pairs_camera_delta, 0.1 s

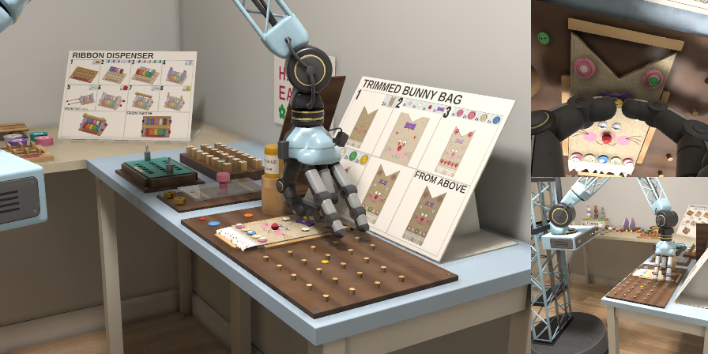R 79 74 1294, 1 97 24, 61 19 -77, 5, tips 0 -16 158, 30 116 164, 0 13 160, -30 120 161. Base. Camera 426, 0 -97 -26

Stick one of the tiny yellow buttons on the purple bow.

position x=-1 y=+0 z=+3 rotation rx=+0.0 ry=+0.2 rz=+0.0 grip=-3 thumb thumb_x=+0 thumb_y=+1 thumb_z=-1 index index_x=+0 index_y=+0 index_z=+0 middle middle_x=+0 middle_y=-2 middle_z=-1 ring ring_x=+0 ring_y=+0 ring_z=+0 | base forward=+0 left=+0 turn_left=+0.0
